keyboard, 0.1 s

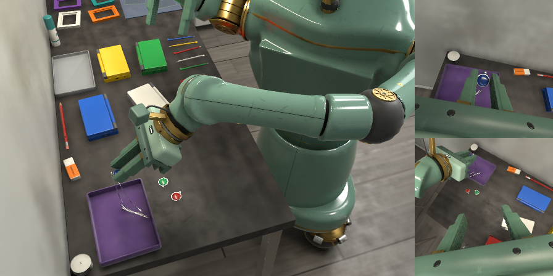R -78 419 663, -25 86 -45, -89 -1 46, 60. L -163 587 449, -74 63 -22, -29 -1 96, 21. Camera 1515, -1 75 67, 100 1 0

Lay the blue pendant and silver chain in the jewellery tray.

L> d1 f19 s3 i1 l3 x4
